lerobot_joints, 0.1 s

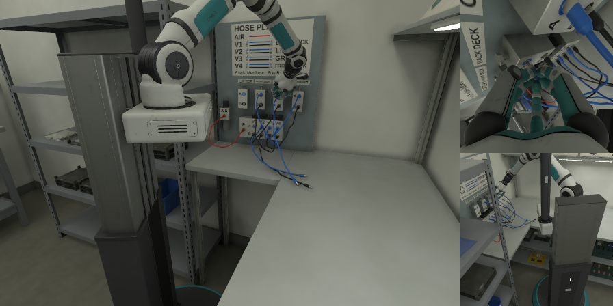R joints -41 44 84 59 44 128, 489 577 324, -14 67 -73, -66 -61 -44, 11, tips 0 -13 147, 12 -4 147, 8 11 147, -8 12 147, -12 -4 147. Torso joints 895. Base. Camera 224 -713 530, 1 93 -37, 100 -2 -2
{"j1.pos": -41.2, "j2.pos": 44.0, "j3.pos": 84.4, "j4.pos": 59.3, "j5.pos": 44.2, "j6.pos": 127.9, "grip.pos": 7, "thumb_x.pos": 0.0, "thumb_y.pos": -12.8, "thumb_z.pos": 146.8, "index_x.pos": 12.3, "index_y.pos": -4.2, "index_z.pos": 147.0, "middle_x.pos": 7.8, "middle_y.pos": 11.3, "middle_z.pos": 146.8, "ring_x.pos": -7.8, "ring_y.pos": 11.6, "ring_z.pos": 147.0, "little_x.pos": -12.2, "little_y.pos": -3.8, "little_z.pos": 146.6, "t1.pos": 895.3, "forward.pos": 0.0, "left.pos": 0.0, "turn_left.pos": 0.0}

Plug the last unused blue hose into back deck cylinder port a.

{"j1.pos": -40.9, "j2.pos": 41.8, "j3.pos": 91.4, "j4.pos": 75.3, "j5.pos": 39.1, "j6.pos": 112.2, "grip.pos": 0, "thumb_x.pos": 0.0, "thumb_y.pos": -12.4, "thumb_z.pos": 146.6, "index_x.pos": 11.6, "index_y.pos": -4.2, "index_z.pos": 146.8, "middle_x.pos": -6.2, "middle_y.pos": 10.3, "middle_z.pos": 140.9, "ring_x.pos": 3.0, "ring_y.pos": 5.8, "ring_z.pos": 140.9, "little_x.pos": -12.3, "little_y.pos": -3.2, "little_z.pos": 146.7, "t1.pos": 895.3, "forward.pos": 0.0, "left.pos": 0.1, "turn_left.pos": 0.0}
